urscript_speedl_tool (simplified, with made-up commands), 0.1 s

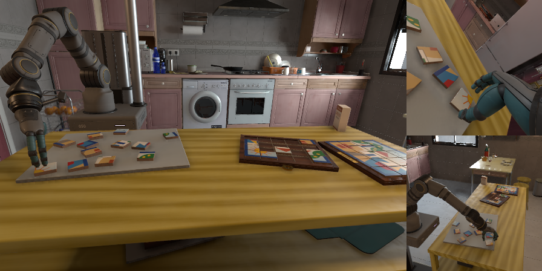R -382 229 476, 1 100 -1, 53 -1 -85, 51, tips 13 7 105, 18 71 106, 3 71 106. Base. Camera 1095, 1 33 94, 100 -2 0

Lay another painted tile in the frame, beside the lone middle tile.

speedl(in_tool([0.005, 0.005, 0.002, 0.00, 0.00, 0.00]), a=5)
rq_move(93)
set_thumb([0.000, 0.000, 0.000])
set_index([0.000, 0.000, 0.000])
set_middle([0.000, 0.000, 0.000])
set_base([0.003, 0.003, 0.00])
